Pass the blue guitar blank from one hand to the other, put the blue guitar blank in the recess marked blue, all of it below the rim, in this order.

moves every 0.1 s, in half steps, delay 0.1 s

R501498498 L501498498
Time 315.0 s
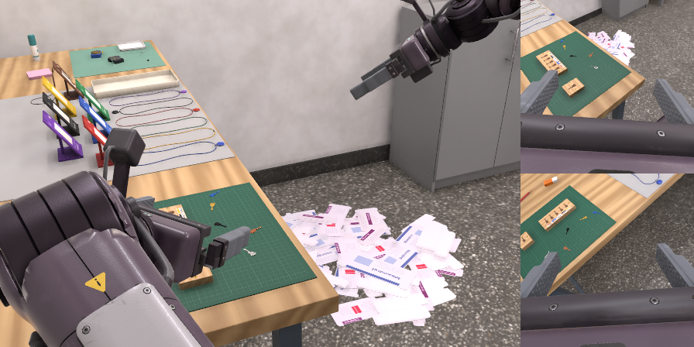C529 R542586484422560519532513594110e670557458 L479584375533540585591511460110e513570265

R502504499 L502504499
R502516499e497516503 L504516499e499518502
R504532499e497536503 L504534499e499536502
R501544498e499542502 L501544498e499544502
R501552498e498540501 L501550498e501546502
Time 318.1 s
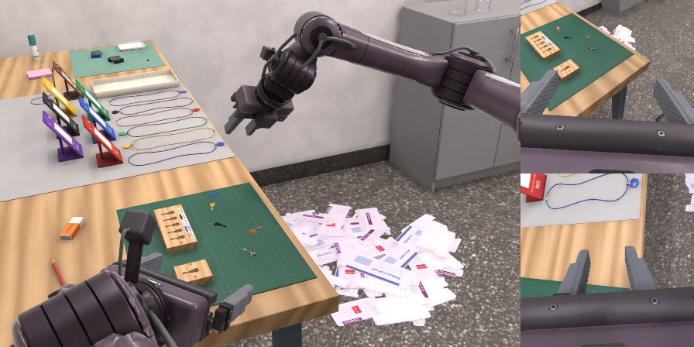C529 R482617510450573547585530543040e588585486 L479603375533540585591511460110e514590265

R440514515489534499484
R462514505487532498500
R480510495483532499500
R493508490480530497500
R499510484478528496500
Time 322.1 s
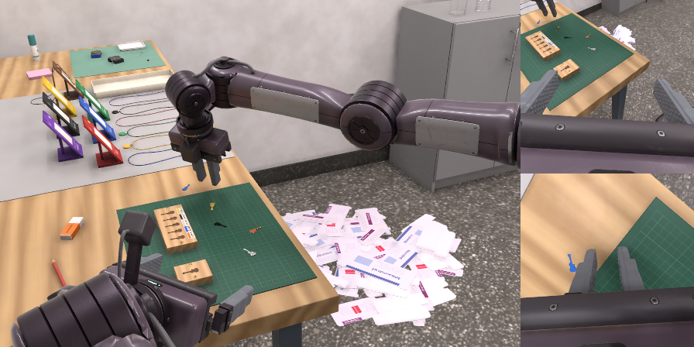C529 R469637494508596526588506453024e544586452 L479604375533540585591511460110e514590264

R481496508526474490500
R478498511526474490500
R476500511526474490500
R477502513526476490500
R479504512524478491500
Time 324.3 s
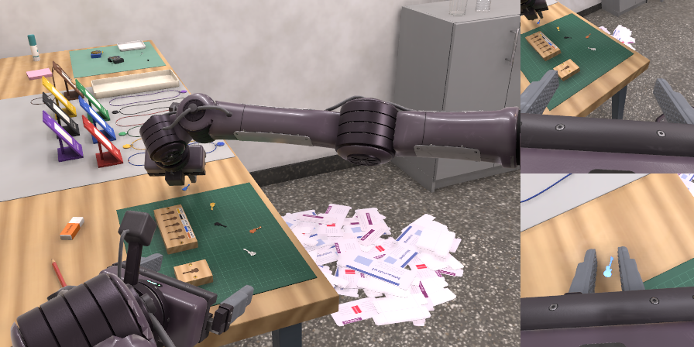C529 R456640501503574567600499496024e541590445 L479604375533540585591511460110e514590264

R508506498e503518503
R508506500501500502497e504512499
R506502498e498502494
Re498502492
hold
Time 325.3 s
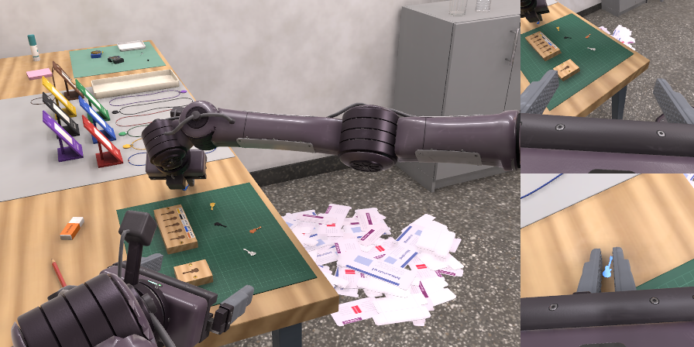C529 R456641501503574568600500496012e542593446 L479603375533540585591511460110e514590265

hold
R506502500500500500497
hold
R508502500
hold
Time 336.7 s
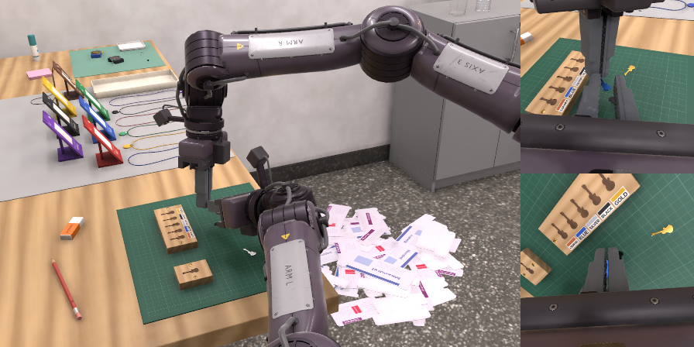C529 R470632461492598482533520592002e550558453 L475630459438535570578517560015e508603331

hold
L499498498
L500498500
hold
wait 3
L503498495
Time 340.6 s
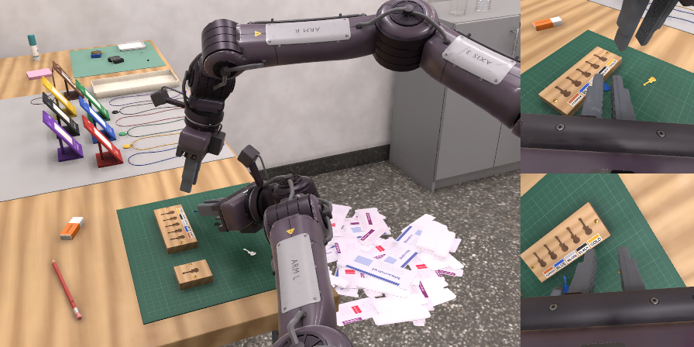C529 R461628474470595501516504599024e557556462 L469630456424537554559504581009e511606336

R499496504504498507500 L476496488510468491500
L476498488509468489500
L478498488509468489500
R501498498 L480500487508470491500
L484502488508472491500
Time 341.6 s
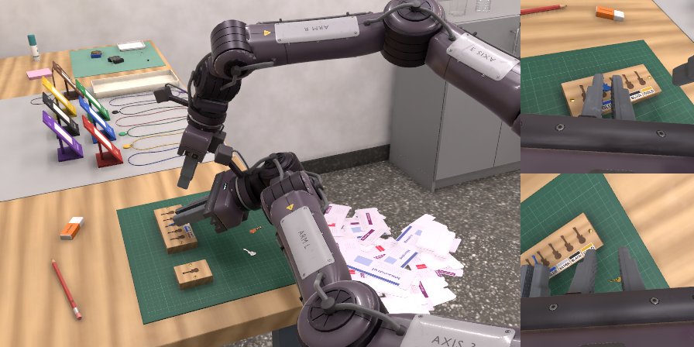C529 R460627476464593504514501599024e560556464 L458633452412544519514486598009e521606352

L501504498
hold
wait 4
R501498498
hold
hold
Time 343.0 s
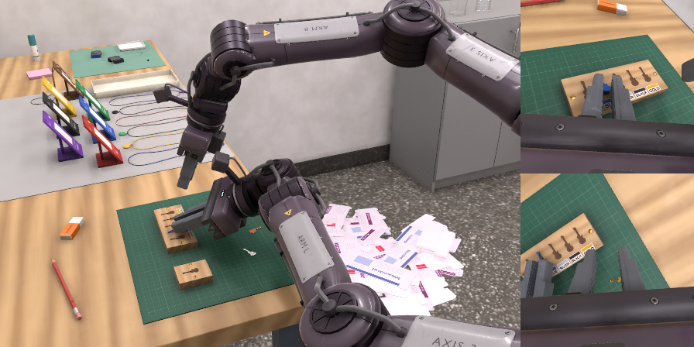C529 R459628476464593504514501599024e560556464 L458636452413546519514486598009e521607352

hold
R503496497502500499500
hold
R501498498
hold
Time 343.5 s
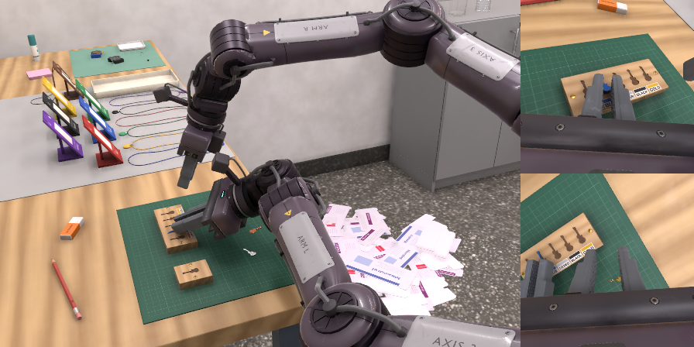C529 R459627476464593505514500599024e560555464 L458636452413546519514486598009e522607352

L501498498500500500506
hold
hold
hold
hold
hold
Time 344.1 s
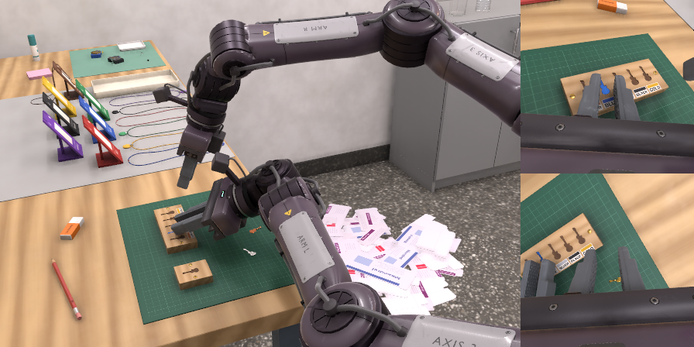C529 R459627476464593505514500599024e560556464 L458636452413546519514486598015e522607352

L507488494500500500525
L517474493
L535458490
L556448484
L561448482
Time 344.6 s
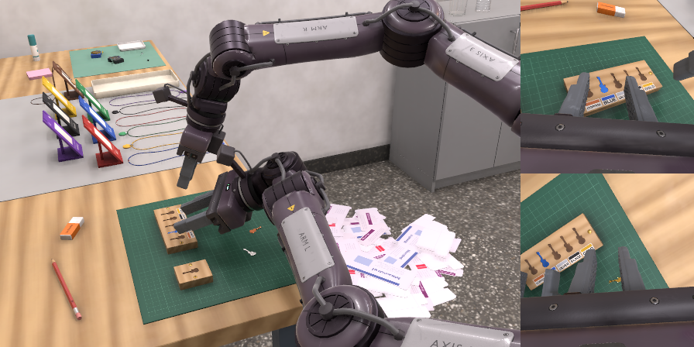C529 R459627476464593505514500599024e560556464 L461631451413546519514486598040e520607350

L552458485
L533472491
L517486495
L508494498
hold
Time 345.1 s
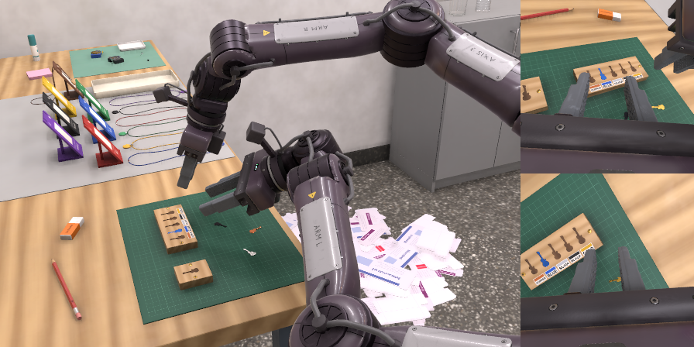C529 R459627476464593505514500599024e560556464 L473622449413546519514486598040e519607348

hold
hold
hold
hold
hold
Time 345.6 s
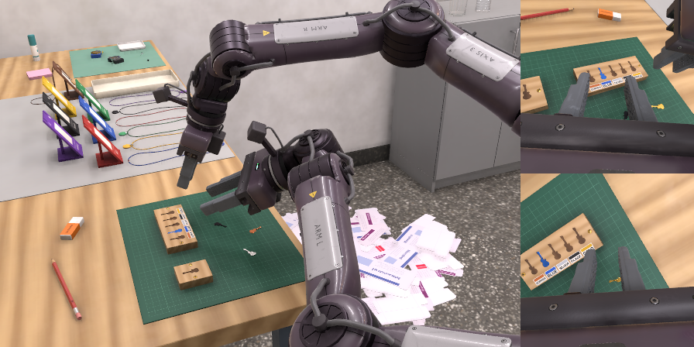C529 R459627476464593505514500599024e560556464 L473622449413546519514486598040e519607348

hold
hold
hold
hold
hold
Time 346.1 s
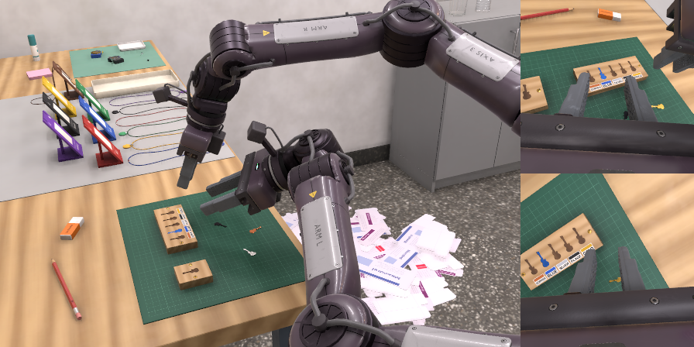C529 R459627476464593505514500599024e560556464 L473622449413546519514486598040e519607348

done
